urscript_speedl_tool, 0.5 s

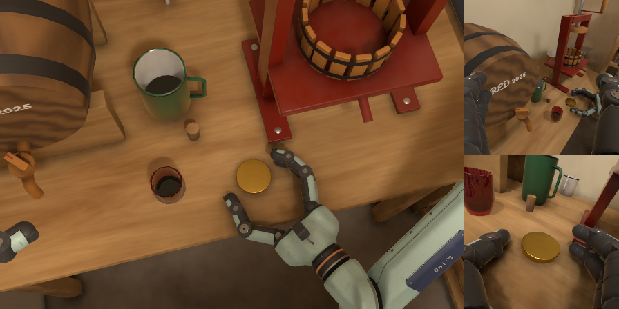R 51 912 234, -59 24 77, 76 -17 63, 90, tips 0 -58 176, 15 54 178, -15 54 178. L -289 539 127, 57 28 77, 82 -11 -56, 152, tips 0 92 177, 15 -91 178, -15 -91 178. Camera 939, 0 95 30, 100 0 0

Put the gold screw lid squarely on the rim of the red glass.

speedl(in_tool([-0.012, -0.003, 0.016, 0.00, 0.00, 0.00]), a=5) # right
rq_move(131) # right
set_thumb([0.000, 0.029, -0.001]) # right
set_index([0.000, -0.020, -0.001]) # right
set_middle([0.000, -0.019, -0.001]) # right
speedl(in_tool([0.000, 0.000, 0.000, 0.00, 0.00, 0.00]), a=5) # left
rq_move(0) # left
set_thumb([0.000, 0.000, 0.000]) # left
set_index([0.000, 0.000, 0.000]) # left
set_middle([0.000, 0.000, 0.000]) # left
